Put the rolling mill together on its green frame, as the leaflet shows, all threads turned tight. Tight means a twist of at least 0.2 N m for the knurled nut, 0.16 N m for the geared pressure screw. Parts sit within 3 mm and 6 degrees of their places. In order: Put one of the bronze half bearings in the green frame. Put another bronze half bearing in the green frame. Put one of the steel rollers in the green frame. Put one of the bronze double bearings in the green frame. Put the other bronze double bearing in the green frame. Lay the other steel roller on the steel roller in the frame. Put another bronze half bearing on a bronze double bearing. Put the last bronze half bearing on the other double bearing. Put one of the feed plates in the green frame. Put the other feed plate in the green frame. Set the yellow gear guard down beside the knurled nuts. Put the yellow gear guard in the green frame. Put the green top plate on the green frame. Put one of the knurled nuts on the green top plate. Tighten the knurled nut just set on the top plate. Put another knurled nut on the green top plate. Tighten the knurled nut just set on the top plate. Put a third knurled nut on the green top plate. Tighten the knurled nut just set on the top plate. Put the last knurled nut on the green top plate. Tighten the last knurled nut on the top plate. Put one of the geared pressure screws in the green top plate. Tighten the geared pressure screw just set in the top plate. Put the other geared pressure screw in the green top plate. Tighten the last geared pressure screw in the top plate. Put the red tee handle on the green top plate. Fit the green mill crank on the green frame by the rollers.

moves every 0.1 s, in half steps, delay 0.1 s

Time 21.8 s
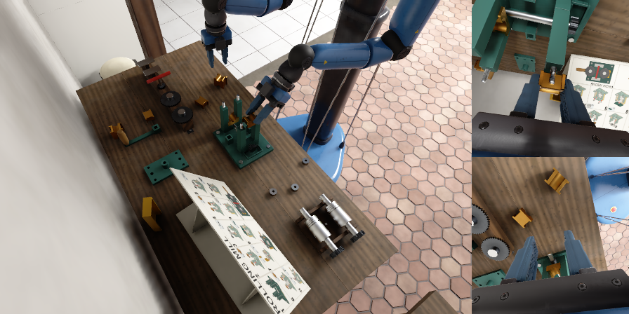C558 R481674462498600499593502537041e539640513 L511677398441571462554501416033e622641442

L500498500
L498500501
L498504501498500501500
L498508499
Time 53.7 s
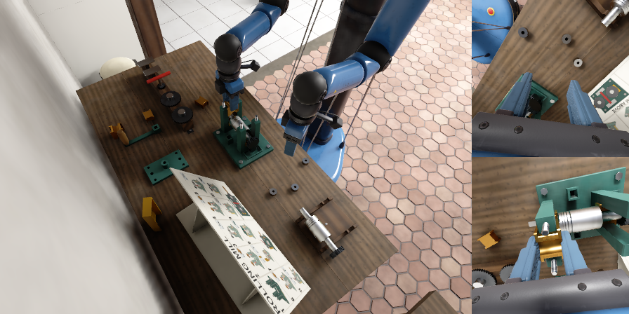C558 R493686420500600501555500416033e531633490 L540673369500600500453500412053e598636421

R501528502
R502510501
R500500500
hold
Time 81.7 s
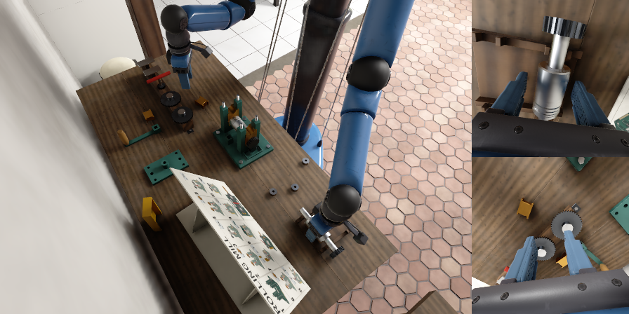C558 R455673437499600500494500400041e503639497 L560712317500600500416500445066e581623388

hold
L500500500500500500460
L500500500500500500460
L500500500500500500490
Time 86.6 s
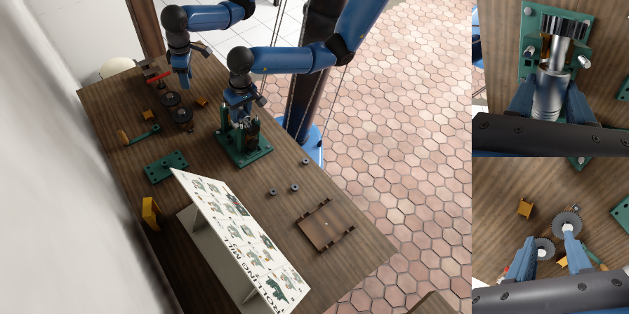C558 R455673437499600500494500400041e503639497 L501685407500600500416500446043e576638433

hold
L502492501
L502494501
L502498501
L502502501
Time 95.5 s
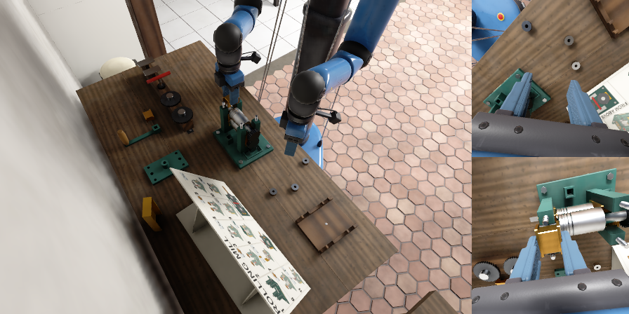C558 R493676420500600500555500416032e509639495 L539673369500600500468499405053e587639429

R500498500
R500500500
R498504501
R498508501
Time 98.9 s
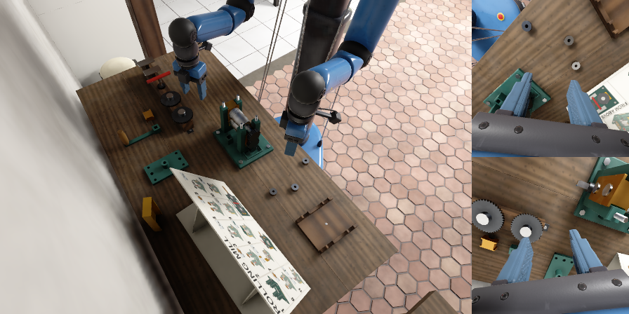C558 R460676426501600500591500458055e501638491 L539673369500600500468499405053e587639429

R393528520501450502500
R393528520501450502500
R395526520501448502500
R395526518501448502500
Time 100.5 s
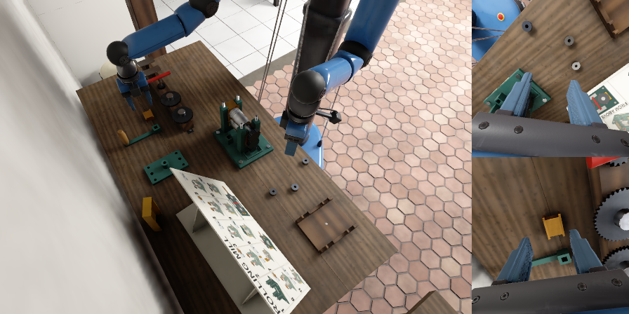C558 R408700435500600500591500542055e473627480 L539673369500600500468499405053e587639429

R506538500500494500500
R509546502498494501500
R506548500498494501500
R504544501
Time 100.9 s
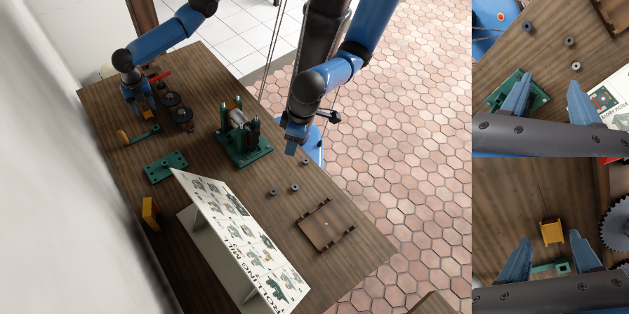C558 R409708436500600500589500545055e472626480 L539673369500600500468499405053e587639429

R502532501501498502460
R502518501501498502460
R500506500500500500460
hold
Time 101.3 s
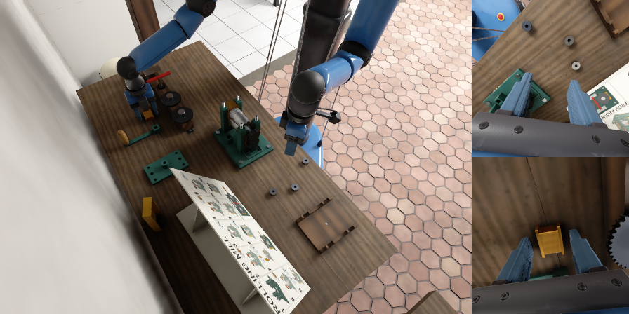C558 R410714436500600500588500547055e471625478 L539673369500600500468499405053e587639429

R500500500500500500460
R500500500500500500464
hold
hold
hold
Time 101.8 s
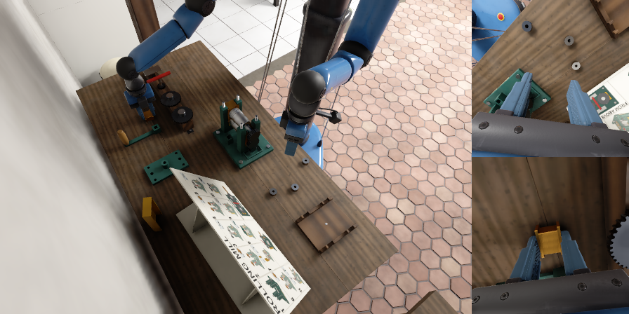C558 R410714436500600500589500546032e470624478 L539673369500600500468499405053e587639429

R502470499
R505438496
R522426483500510500500
R546430466500524500500
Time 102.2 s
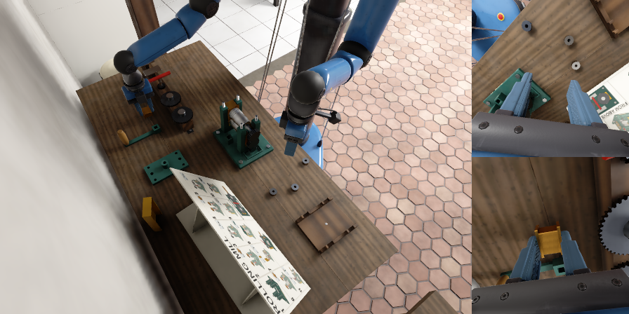C558 R411706435500600500589500545032e473627480 L539673369500600500468500405053e587639429

R567444450500534500500
R577458441499538498500
R580464437499540498500
R582466437499542498500
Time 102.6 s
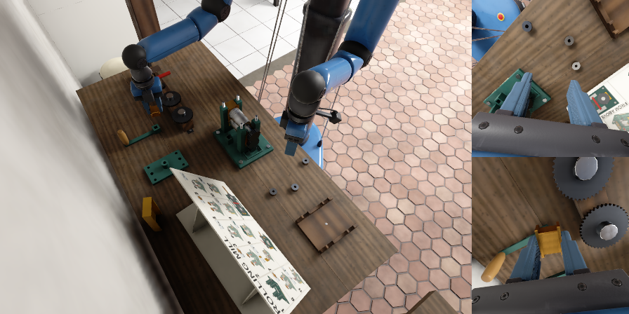C558 R425695424499600500598501521032e482630480 L539673369500600500468499405053e587639429

R583466441500542500500
R586466446500542500500
R589464449499542498500
R591464455499540498500
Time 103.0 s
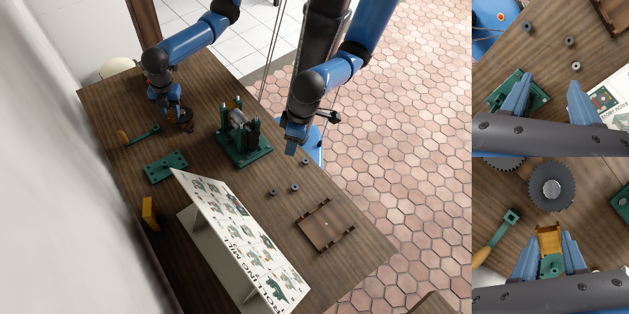C558 R444687411499600500599501489032e490632477 L539673369500600500468499405053e587639429

R595464460499540498500
R596466466499540498500
R598466472500540500500
R600466478500540500500
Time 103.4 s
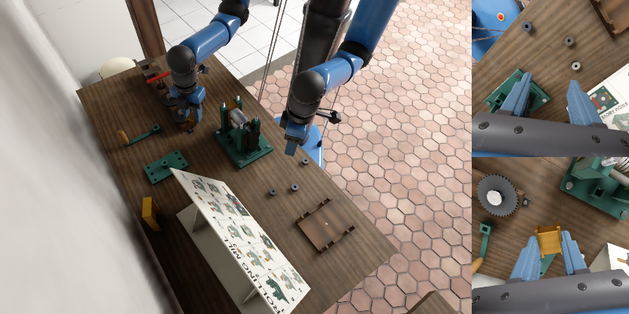C558 R465680403499600500591501459032e497633475 L539673369500600500468499405053e587639429

R601466483499540498500
R602468487499538498500
R603468489499538498500
R601470488499538498500
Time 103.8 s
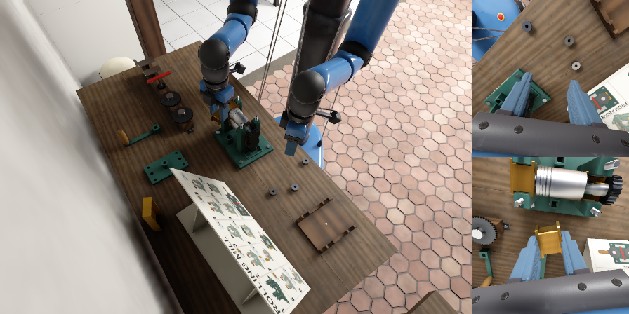C558 R487673399499600500575500434032e504634475 L539673369500600500468499405053e587639429

R597486489502536499500
R587504490502532499500
R554526493499520498500
R522538496
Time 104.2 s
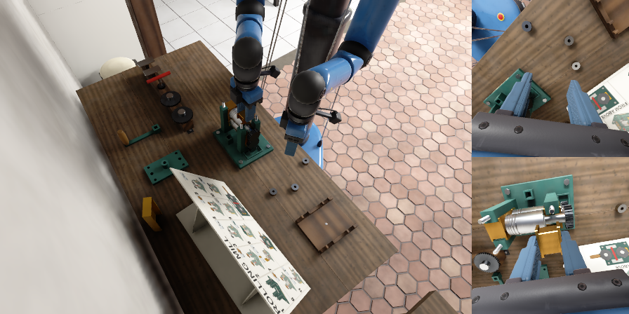C558 R507671397499600500556501417032e510634474 L539673369500600500468499405053e587639429

R504526501499502498500
R498508501
R498500501
hold
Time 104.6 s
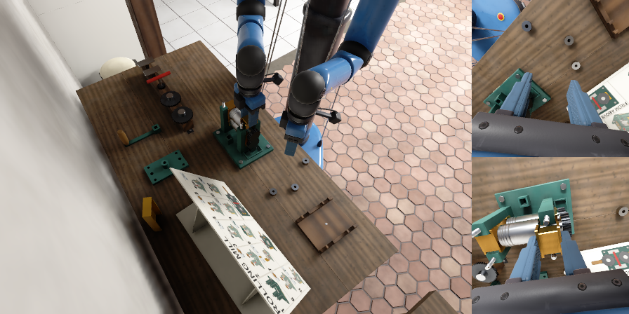C558 R508676397500600500555500416032e511634475 L539673369500600500468499405053e587639429

hold
hold
hold
R502496499
hold
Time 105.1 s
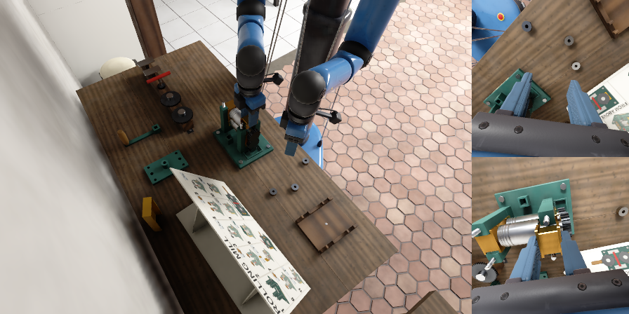C558 R508676397500600500555500416032e511634475 L539673369500600500468499405053e587639429

hold
hold
R500502500
R499506502
R499508502
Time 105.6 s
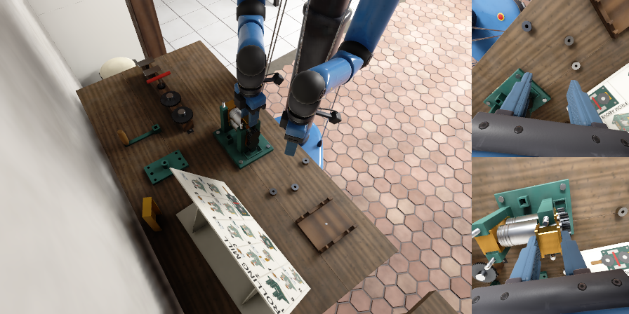C558 R508676397500600500555500416032e511634475 L539673369500600500468499405053e587639429

R498508501
R500508500
R501508502
R501506502
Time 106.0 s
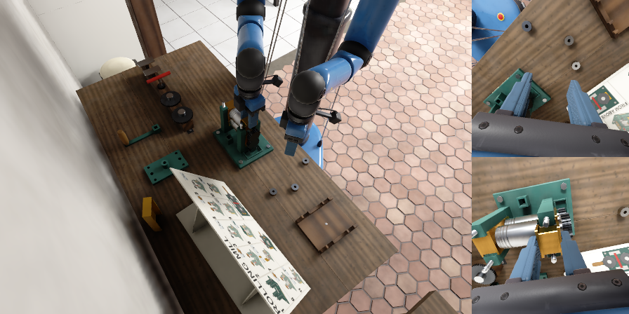C558 R508679397500600500555500416032e511634475 L539673369500600500468499405053e587639429

hold
R500500500
hold
hold
R500508500
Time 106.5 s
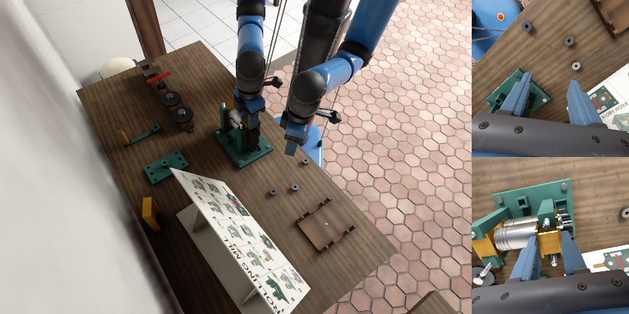C558 R508680397500600500555500416032e511634476 L539673369500600500468499405053e587639429

R500518500
R501518502
R501510502
hold
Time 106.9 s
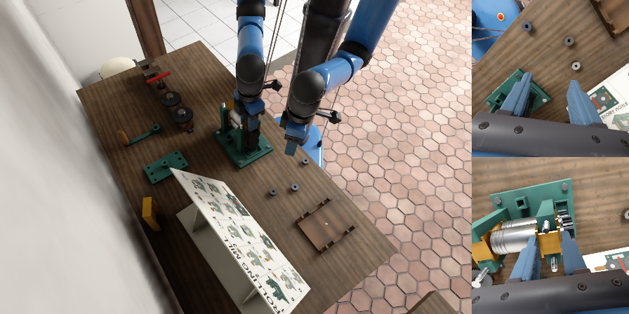C558 R508683397500600500555500416032e511635476 L539673369500600500468499405053e587639429

R500500500
hold
hold
R500500500500500500510
R500500500500500500509
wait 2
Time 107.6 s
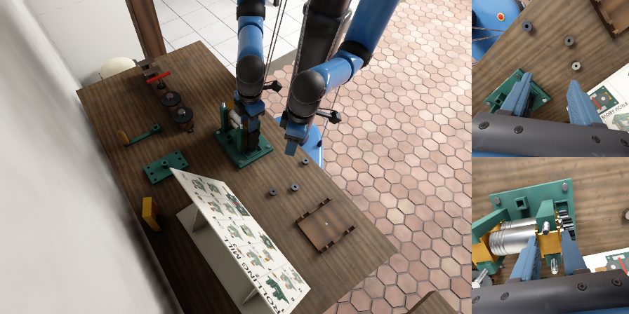C558 R508683397500600500555500416032e511635476 L539673369500600500468499405053e587639429

hold
hold
R501484502
R501452502
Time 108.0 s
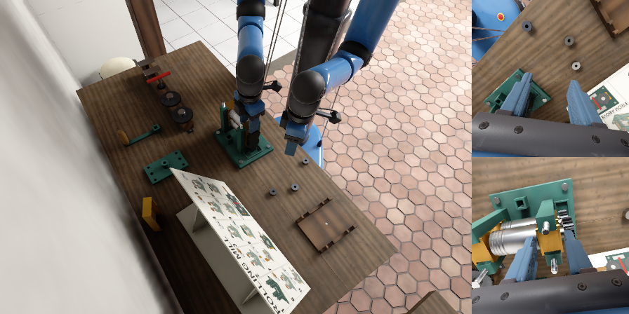C558 R508683397500600500555500416041e511635476 L539673369500600500468499405053e587639429

R490432509498506501540
R471434523496514501540
R448458544496522501540
R428490562498530501540
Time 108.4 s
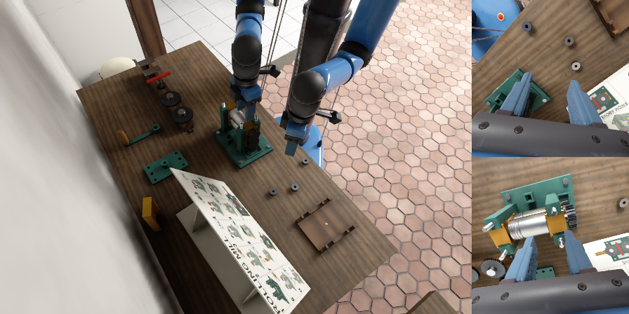C558 R504670400500600498549498413041e510635477 L539673369500600500468499405053e587639429

R419510573500536500540
R417516574502538499534
R415516574502538499500
R417516574504536499500
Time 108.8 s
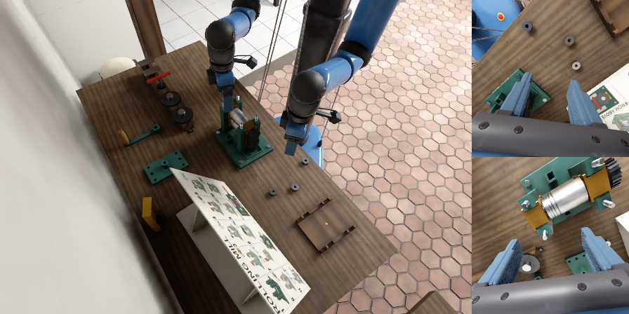C558 R486672416500600498524498403092e507638489 L539673370500600500468499405053e587639429

R417518574504536501500
R417518574502538501500
R415516574502538501500
R415516574502538501500
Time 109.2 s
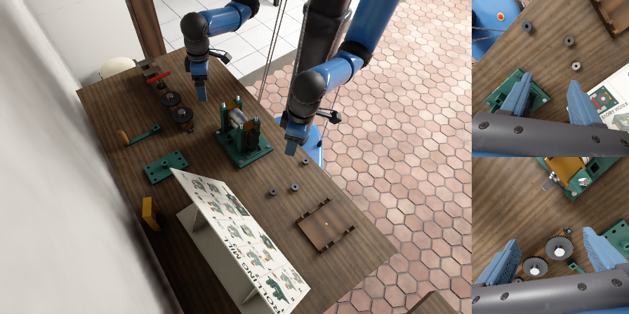C558 R468675432500600499496499400092e507639498 L539673369499600500468499405053e587639429

R415516572501538502500
R415518574500536500500
R415518574500536500500
R415516572501538502500
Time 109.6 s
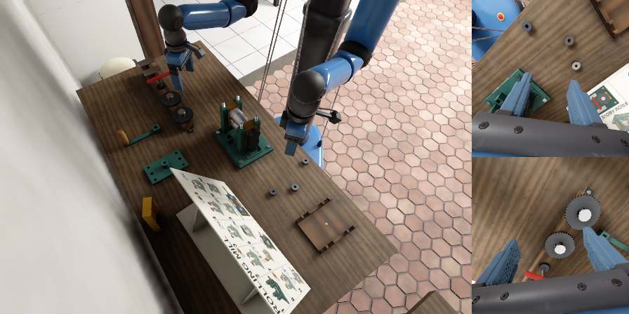C558 R449679448501600499468500405092e506640501 L539673369500600500468499405053e587639429

R415516572502538501500
R415516574502538501500
R415516574501536502500
R415516574501536502500
